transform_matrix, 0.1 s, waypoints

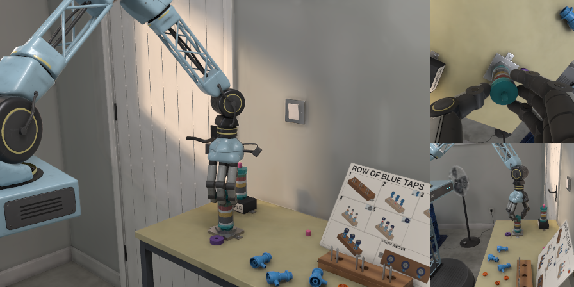R 694 44 852, -6 -3 -100, -82 -56 7, 43, tips 0 -31 175, 30 22 177, 0 35 179, -30 21 176. Camera -224 -1079 1387, 60 76 -25, 78 -62 -2
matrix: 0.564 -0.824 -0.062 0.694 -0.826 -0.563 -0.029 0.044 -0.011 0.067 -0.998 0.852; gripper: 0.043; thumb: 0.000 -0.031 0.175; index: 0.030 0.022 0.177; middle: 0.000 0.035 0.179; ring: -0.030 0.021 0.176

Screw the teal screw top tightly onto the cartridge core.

matrix: 0.563 -0.824 -0.063 0.694 -0.826 -0.563 -0.029 0.044 -0.011 0.069 -0.998 0.848; gripper: 0.028; thumb: 0.000 -0.023 0.173; middle: 0.000 0.022 0.176
